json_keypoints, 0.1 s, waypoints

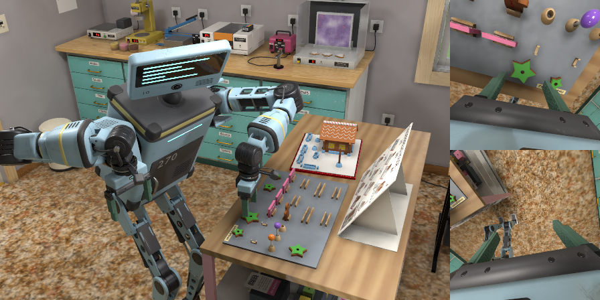R 328 -375 261, 0 0 -100, 0 -100 0, 110. L 427 34 69, 0 0 -100, 34 -94 0, 77. Base. Camera 1237 -962 1012, -59 64 -49, 75 66 -4
{"right": {"points": [328.2, -375.0, 380.8, 328.3, -310.0, 260.8, 328.4, -440.0, 260.8]}, "left": {"points": [427.2, 33.3, 189.4, 443.0, -11.7, 69.2, 410.5, 79.2, 69.7]}, "base": [0.0, 0.0, 0.000]}

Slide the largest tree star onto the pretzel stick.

{"left": {"points": [427.2, 33.3, 185.4, 443.0, -11.7, 65.2, 410.5, 79.2, 65.6]}, "base": [-0.3, 0.3, 0.000]}
